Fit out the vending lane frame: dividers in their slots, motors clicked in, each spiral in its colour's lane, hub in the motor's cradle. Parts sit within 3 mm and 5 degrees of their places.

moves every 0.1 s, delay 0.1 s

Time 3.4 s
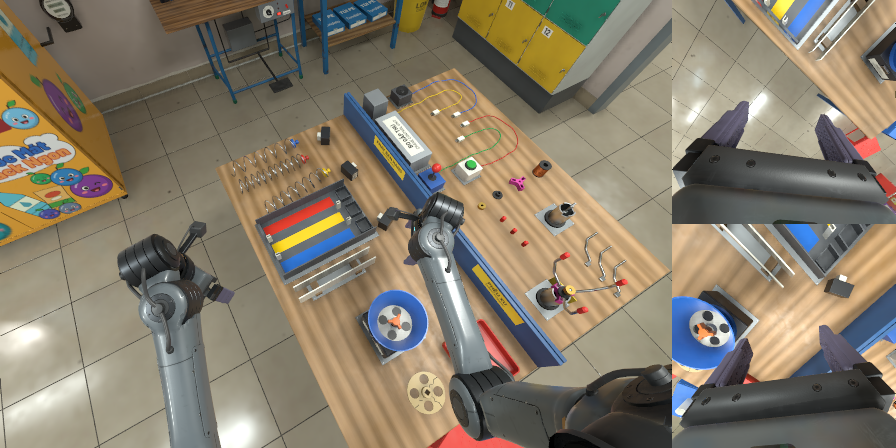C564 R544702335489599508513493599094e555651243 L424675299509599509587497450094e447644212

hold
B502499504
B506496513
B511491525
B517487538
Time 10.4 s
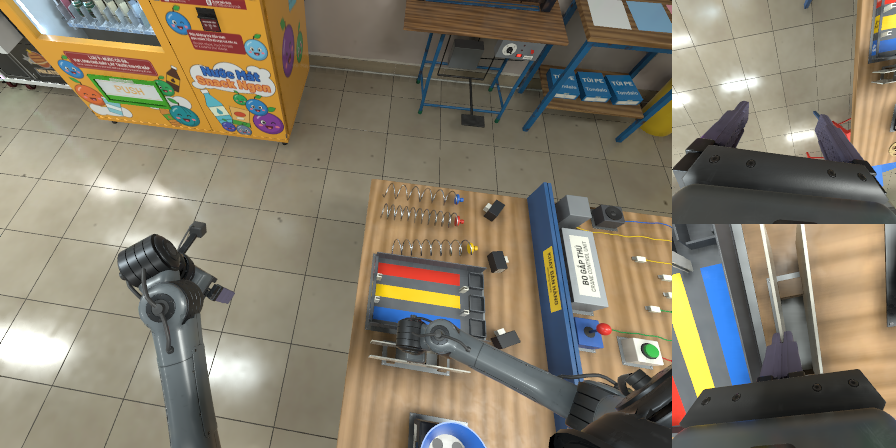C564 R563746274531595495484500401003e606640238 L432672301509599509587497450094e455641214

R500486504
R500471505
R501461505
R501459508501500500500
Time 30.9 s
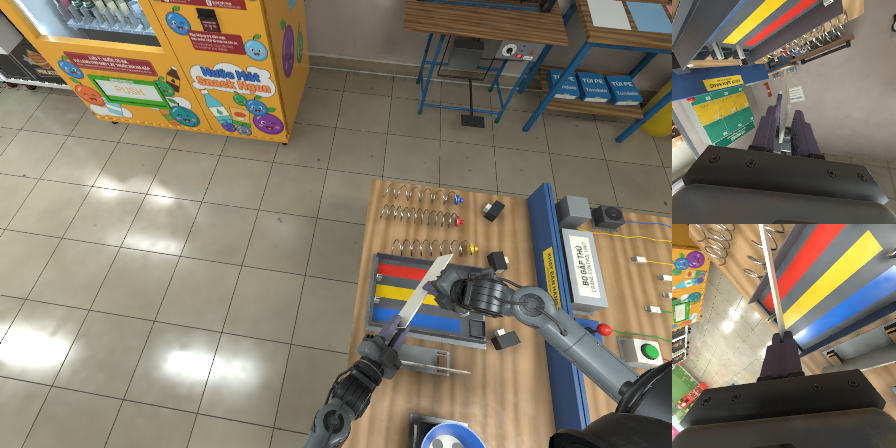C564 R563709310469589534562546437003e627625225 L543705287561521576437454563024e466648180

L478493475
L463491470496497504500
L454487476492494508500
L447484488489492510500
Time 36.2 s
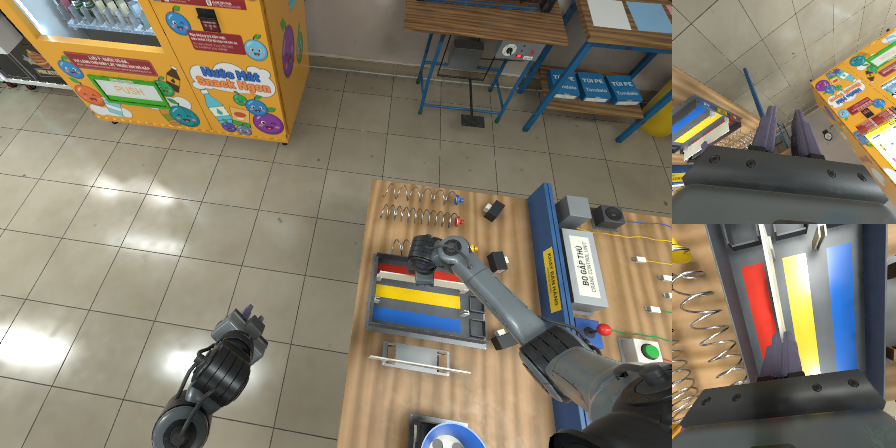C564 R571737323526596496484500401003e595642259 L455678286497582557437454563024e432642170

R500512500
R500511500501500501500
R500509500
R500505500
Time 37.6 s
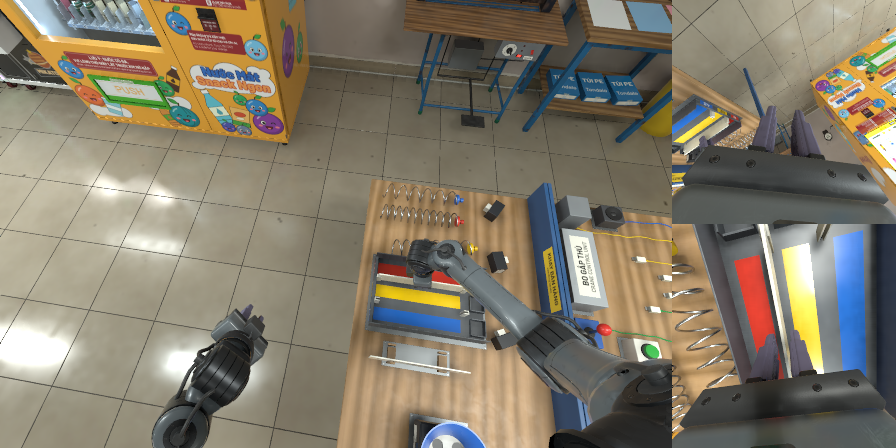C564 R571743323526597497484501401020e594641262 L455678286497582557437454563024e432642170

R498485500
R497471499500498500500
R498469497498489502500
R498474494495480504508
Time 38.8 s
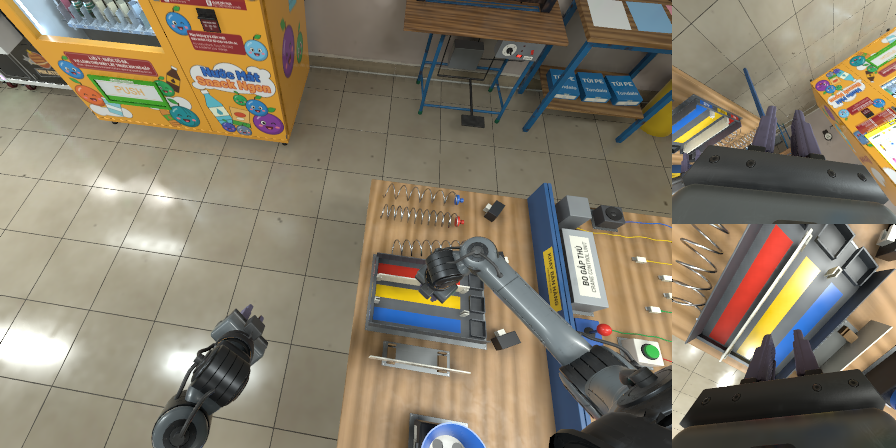C564 R568723308509600500569493428028e609638251 L455678286497582557437454563024e432642170

R499497473499467507500e531480493
R499498473500467506500e531478495
R498499473501467506500e529477496
R498500472502467506500
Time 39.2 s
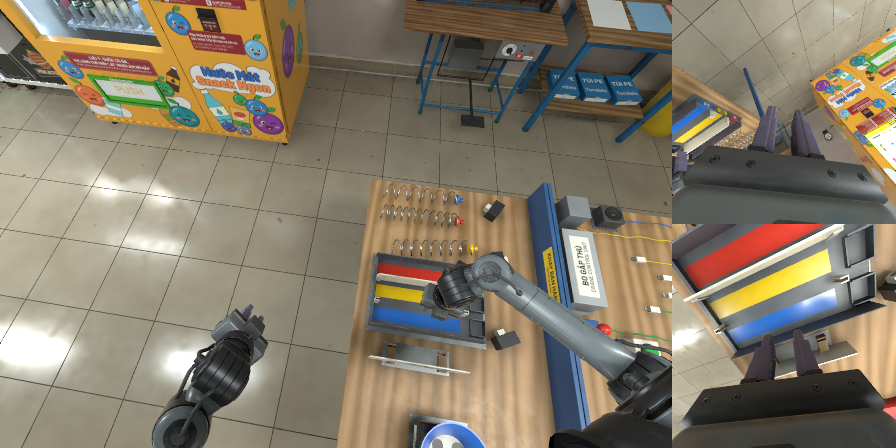C564 R568722298501600501594499465028e623629247 L455678286497582557437454563024e432642170

R499501472503467506500
R499502473503467506500
R498503473504467506500
R497504474505467506500e515481501
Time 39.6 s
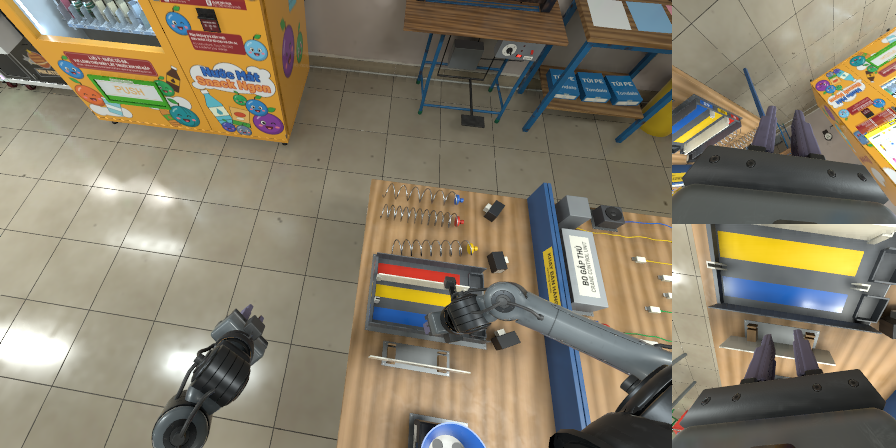C564 R567722284491600502597509521028e634619248 L455678286497582557437454563024e432642170

R498506474506467505500e511485500
R498507475507467505500e509487502
R497508477507467505500e506491503
R497510479508467505500e503495502
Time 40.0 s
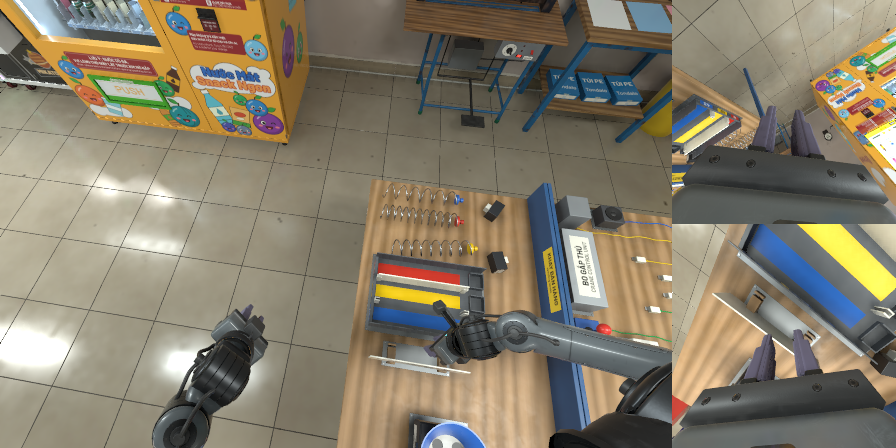C564 R566725273481598504574512567028e639612248 L455678286497582557437454563024e432642170

R496513482509467505500e501499501
R496515485509469505500
R496514491508475504500
R497512496506482503500
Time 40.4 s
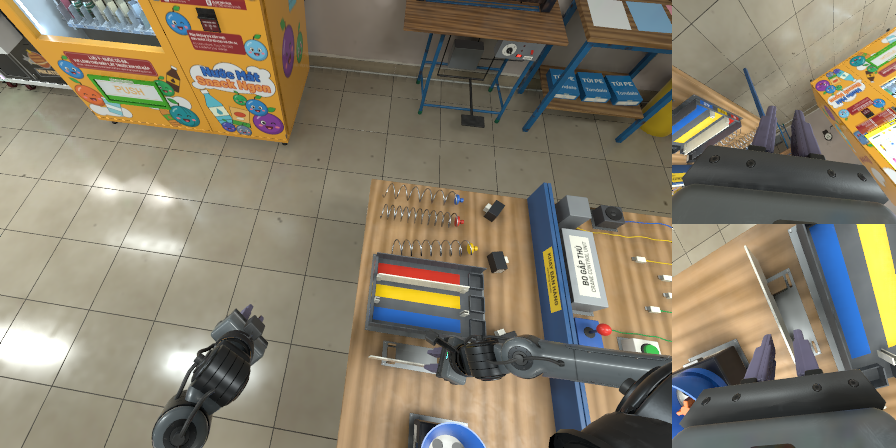C564 R564730264472596505532505594028e639611249 L455678286497582557437454563024e432642170

R498507499503491501500
hold
R500500500500500500500
hold
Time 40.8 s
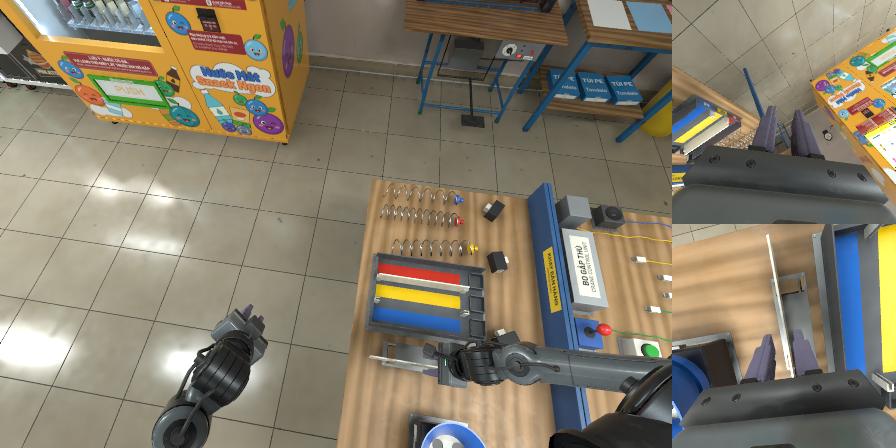C564 R563733263469595505516500599028e638613250 L455678286497582557437454563024e432642170

R500501500
R498508501
R496517501
R493521501
R493522501e486515505
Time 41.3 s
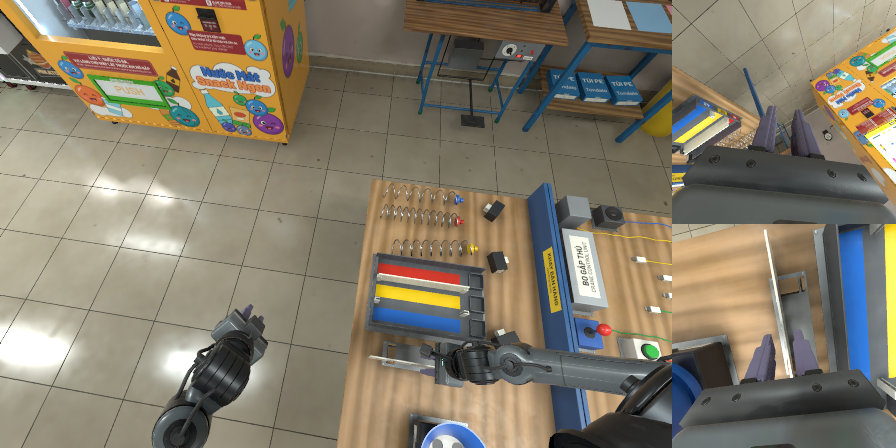C564 R562738264469595505516500599028e636616249 L455678286497582557437454563024e432642170

R494519501e488512511
R496514502e490509511
R498508500e495504506
R499502500
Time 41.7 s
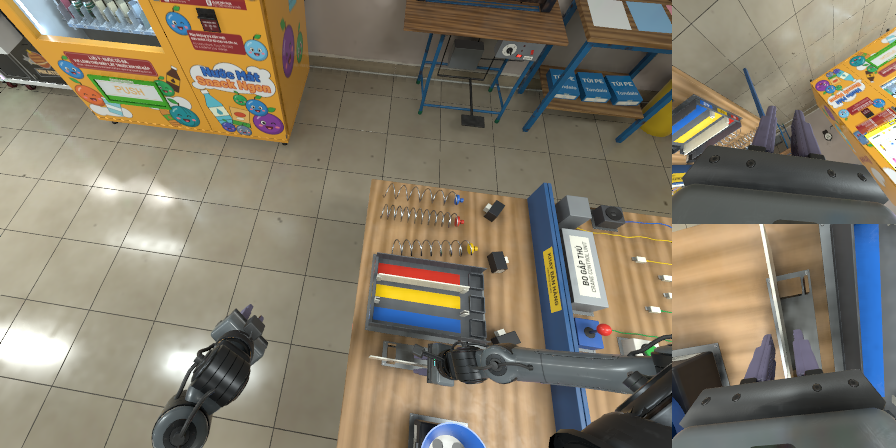C564 R559746264469595505516500599028e631621252 L455678286497582557437454563024e432642170

hold
R500499500500500500472
hold
hold
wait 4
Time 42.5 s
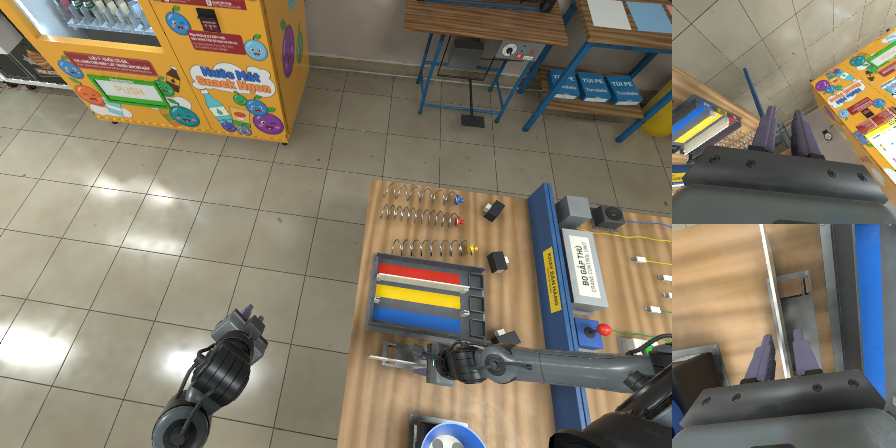C564 R559746264469595505516500599028e630621252 L455678286497582557437454563024e432642170

hold
hold
hold
hold
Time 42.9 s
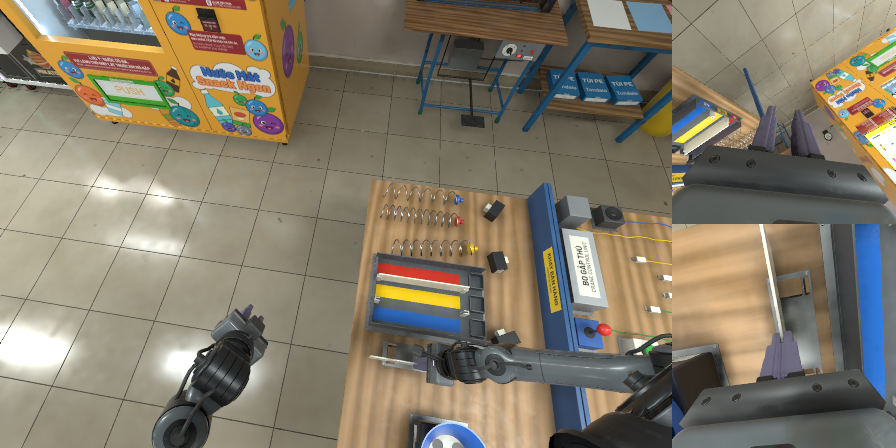C564 R559746264469595505516500599003e630621252 L455678286497582557437454563024e432642170

hold
R500485500
R500469501
R502459504
R501457510
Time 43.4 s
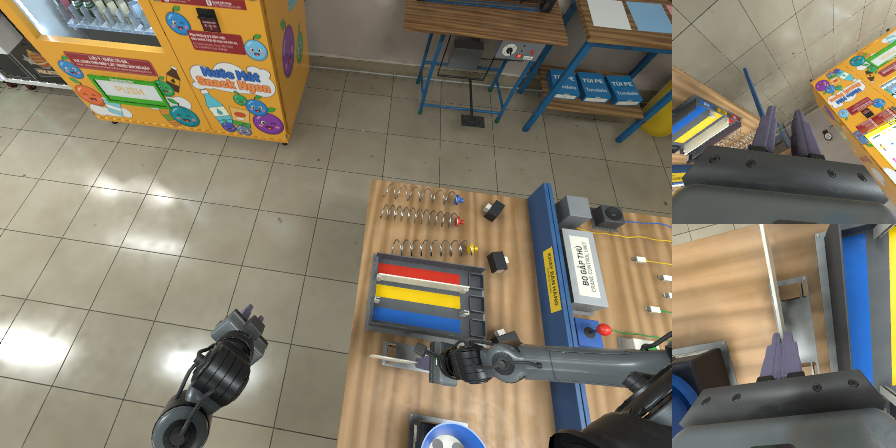C564 R559737264469595505516500599003e634617254 L455678286497582557437454563024e432642170

R504466529
R507479548500499501500
R508490559
R509498560500500501500
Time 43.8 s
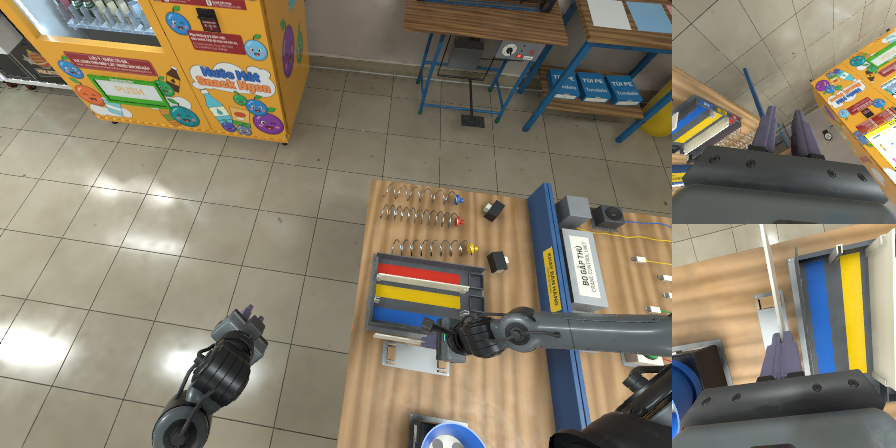C564 R562724280468595505516500599003e639606264 L455678287497582557437454563024e432642170

R509505559
R508511554
R505517534500500501500
R502519514
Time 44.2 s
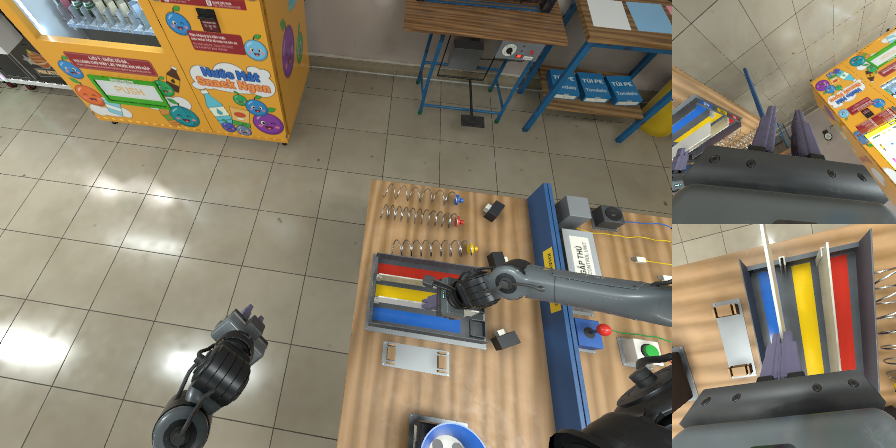C564 R565727304467594505516500599003e635607271 L455678287497582557437454563024e432642170

R501513503
hold
R500500500
hold
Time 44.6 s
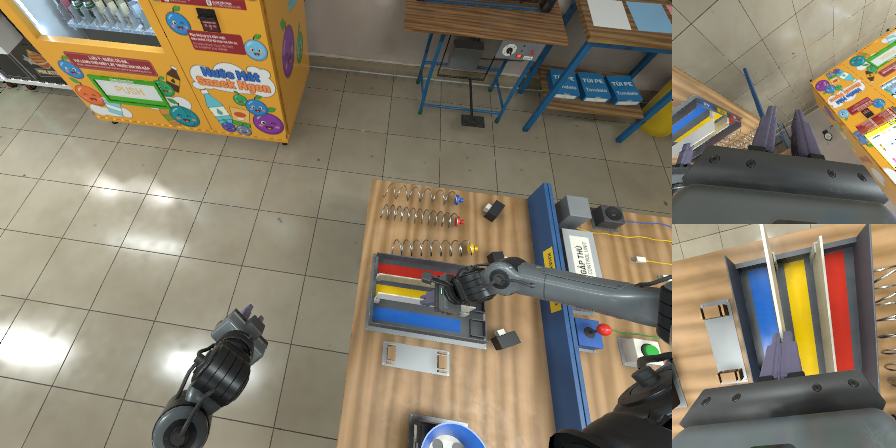C564 R566732306467594505516500599003e632612272 L455678286497582557437454563024e432642170

hold
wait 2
R500500500501501499500
R500502500
R500504499500500500500
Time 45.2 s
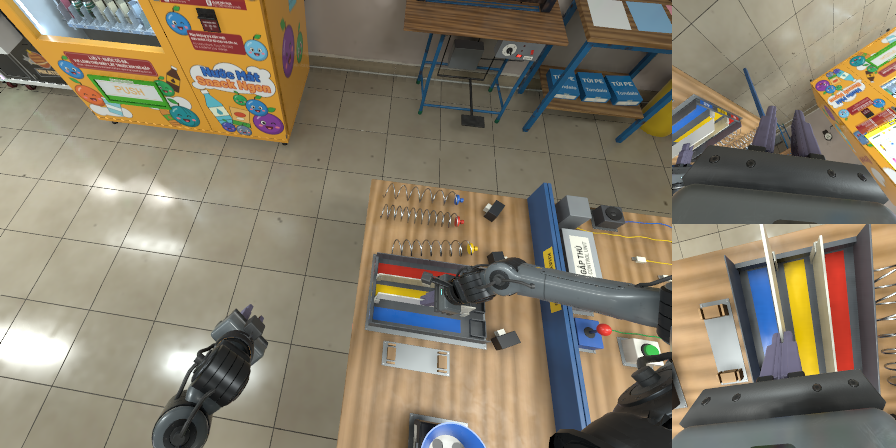C564 R566732306468594506516499599003e632612271 L455678286497582557437454563024e432642170

R500504501
R500503502
R501502501
R502502500
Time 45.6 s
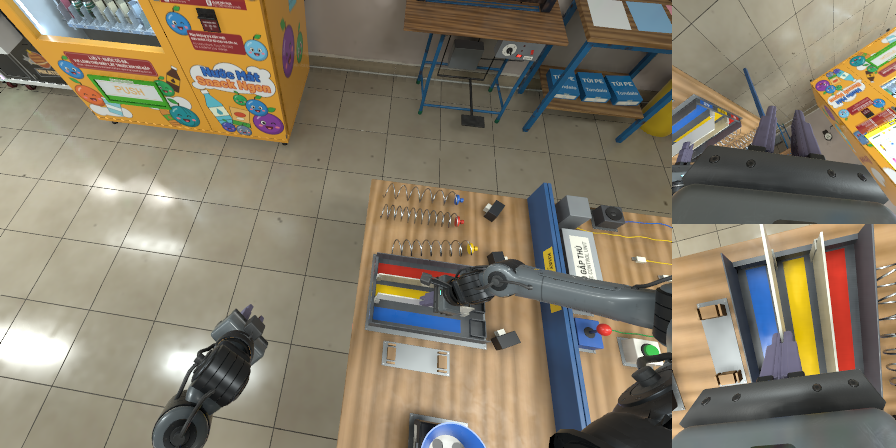C564 R566733306468594506516500599003e631613271 L455678286497582557437454563024e432642170

R502502499
R500502499500500499500
R499504499
R499505500500500499500e496506497
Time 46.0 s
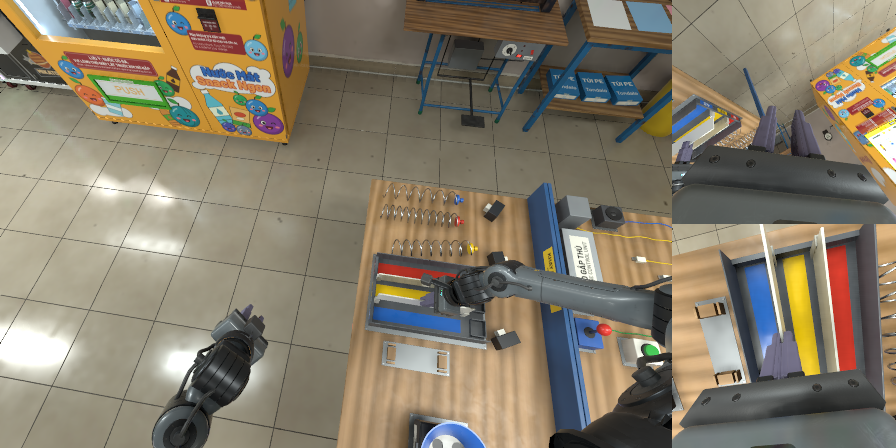C564 R566734305468595506516499599003e631613271 L455678286497582557437454563024e432642170

Re498505497
hold
hold
hold
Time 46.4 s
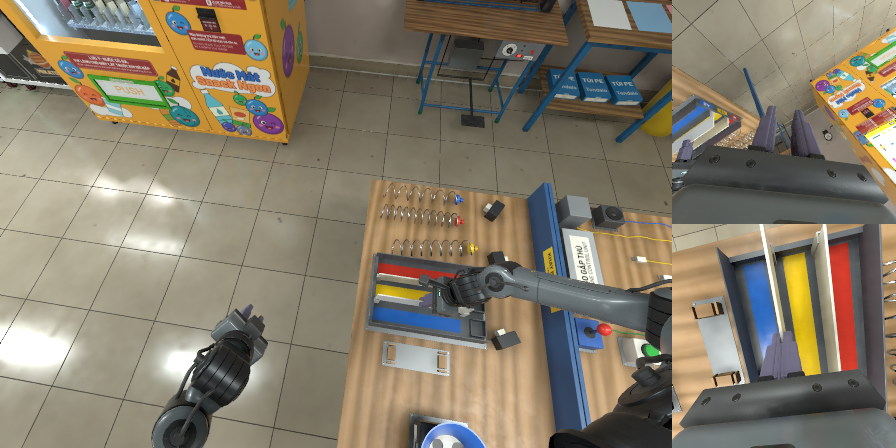C564 R566736305469595506516499599003e630615270 L455678286497582557437454563024e432642170

R500505500
R500511500
R499512500
R500512500
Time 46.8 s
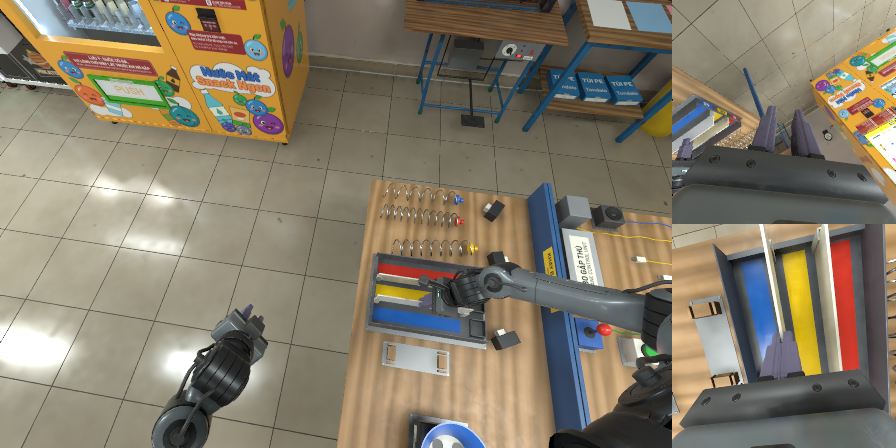C564 R566738305469595506516499599003e629617270 L455678286497582557437454563024e432642170

R500511500
R500509500
R500505500
R500502500
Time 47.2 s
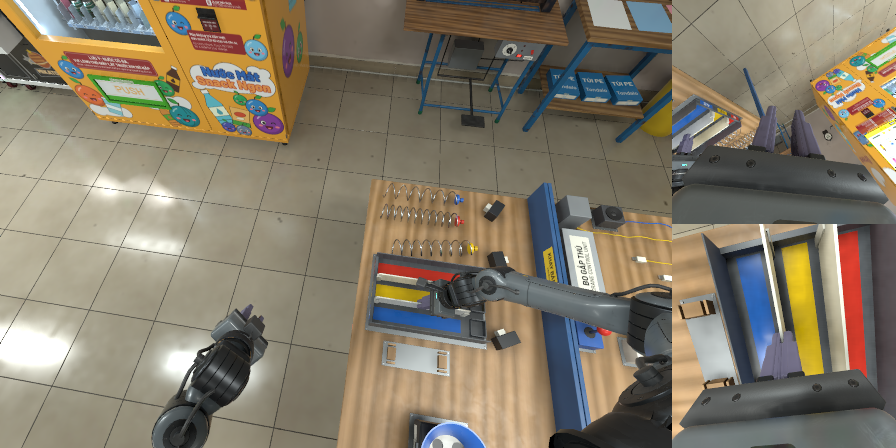C564 R566743305469595506516499599003e626620269 L455678286497582557437454563024e432642170

hold
hold
R500500500
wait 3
R500500500500500500517
hold
hold
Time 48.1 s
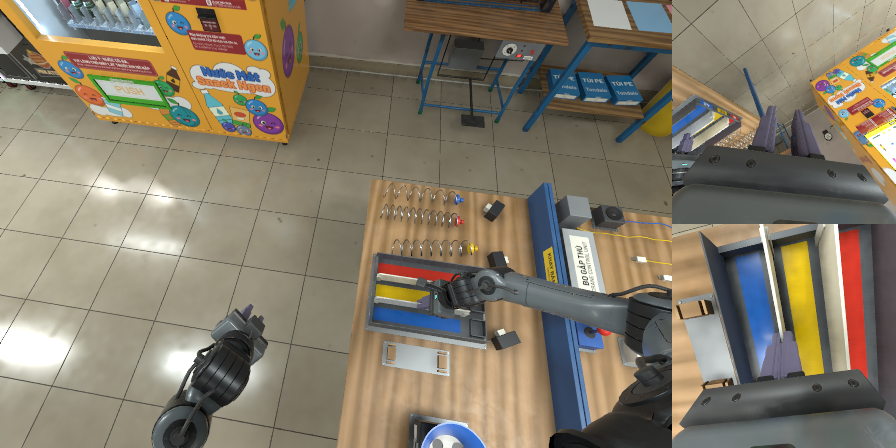C564 R566743306469595506516499599003e626620269 L455678286497582557437454563024e432642170

hold
hold
hold
hold
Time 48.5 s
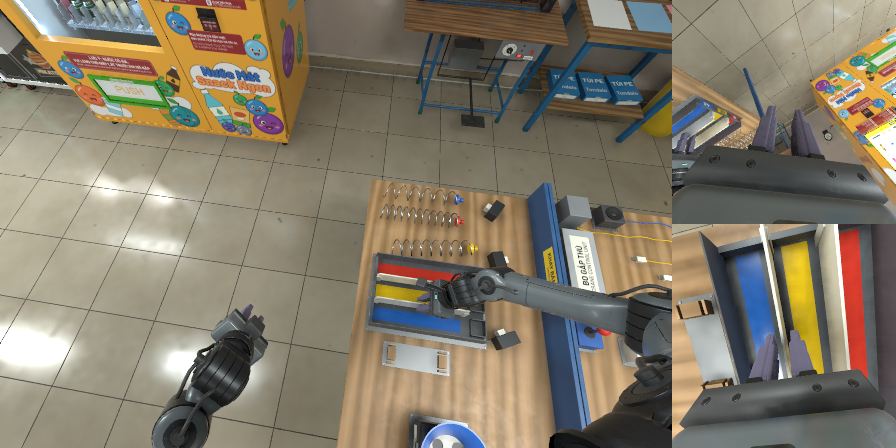C564 R566743306469595506516499599020e626620269 L455678286497582557437454563024e432642170

hold
hold
hold
hold
